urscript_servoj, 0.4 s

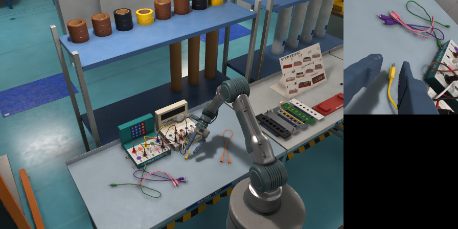R joints 14 48 100 48 69 12, 539 51 67, -17 75 -64, 88 40 24, 33. Torso joints 204. Base. Camera -483 817 1347, 65 -42 -63, -57 -82 -3
servoj([0.2413, 0.8372, 1.7372, 0.8316, 1.2046, 0.2166])
rq_move(163)
set_torso([0.204])
set_base([0.000, 0.000, 0.0000])

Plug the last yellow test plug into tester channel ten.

servoj([0.1976, 0.8987, 1.6293, 0.7259, 1.2777, 0.1965])
